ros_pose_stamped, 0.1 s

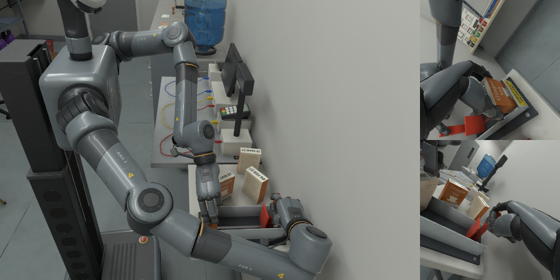R 583 -386 109, 9 41 -91, 20 88 42, 0, tips 35 78 94, 30 110 120, 6 40 65, -13 38 60. L 401 -320 103, 28 -4 -96, 12 99 -1, 76, tips 16 2 124, 28 -91 125, 6 -90 125, -14 -42 56. Camera 267 -865 747, 17 80 -58, 98 -16 6
right_pose: {position: {x: 0.5830, y: -0.3860, z: 0.1093}, orientation: {x: 0.110, y: 0.970, z: 0.214, w: 0.023}}
right_gripper: {position: 0.0000}
right_thumb: {thumb_x: 0.0352, thumb_y: 0.0776, thumb_z: 0.0943}
right_index: {index_x: 0.0295, index_y: 0.1098, index_z: 0.1199}
right_middle: {middle_x: 0.0056, middle_y: 0.0403, middle_z: 0.0645}
right_ring: {ring_x: -0.0130, ring_y: 0.0376, ring_z: 0.0597}
left_pose: {position: {x: 0.4010, y: -0.3204, z: 0.1032}, orientation: {x: 0.058, y: 0.988, z: -0.013, w: 0.141}}
left_gripper: {position: 0.0764}
left_thumb: {thumb_x: 0.0161, thumb_y: 0.0025, thumb_z: 0.1245}
left_index: {index_x: 0.0276, index_y: -0.0912, index_z: 0.1254}
left_middle: {middle_x: 0.0056, middle_y: -0.0897, middle_z: 0.1246}
left_ring: {ring_x: -0.0135, ring_y: -0.0423, ring_z: 0.0562}

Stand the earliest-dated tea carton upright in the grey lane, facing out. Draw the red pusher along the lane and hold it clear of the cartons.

right_pose: {position: {x: 0.5843, y: -0.3862, z: 0.1094}, orientation: {x: 0.114, y: 0.970, z: 0.215, w: 0.024}}
right_thumb: {thumb_x: 0.0353, thumb_y: 0.0776, thumb_z: 0.0943}
right_index: {index_x: 0.0295, index_y: 0.1107, index_z: 0.1209}
right_middle: {middle_x: 0.0056, middle_y: 0.0398, middle_z: 0.0649}
right_ring: {ring_x: -0.0128, ring_y: 0.0372, ring_z: 0.0600}
left_pose: {position: {x: 0.4018, y: -0.3203, z: 0.1021}, orientation: {x: 0.058, y: 0.988, z: -0.014, w: 0.140}}
left_gripper: {position: 0.0629}
left_thumb: {thumb_x: 0.0160, thumb_y: 0.0015, thumb_z: 0.1244}
left_index: {index_x: 0.0280, index_y: -0.0903, index_z: 0.1259}
left_middle: {middle_x: 0.0056, middle_y: -0.0887, middle_z: 0.1246}
left_ring: {ring_x: -0.0134, ring_y: -0.0424, ring_z: 0.0562}
